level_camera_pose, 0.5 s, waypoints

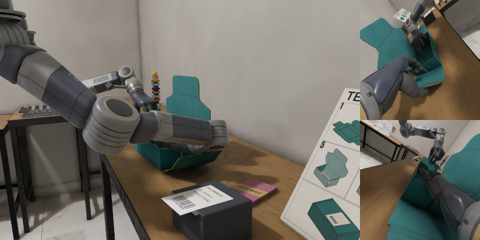R -36 331 933, -33 89 32, -37 -43 83, 30, tips 58 103 74, 26 143 97, 5 154 102, -18 145 97, -40 122 86. L -145 248 1177, 11 98 -14, -59 17 79, 53, tips 15 -12 124, 24 -80 125, 6 -80 125, -10 -40 66, -21 -39 59. Base. Camera 1095, -1 20 98, 100 3 0
R491583483467589532463457583030t500500500i500500500m500500500r500500500l500500500 L464562544511598486441517579053t500500500i500500500m500500500r500500500l500500500 B500500500

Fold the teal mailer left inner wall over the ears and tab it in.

R490586483465588532464456582029t497501501m500499501r500499501 L469552532515597480441525577052t501498500m499500500r500500499l501500499
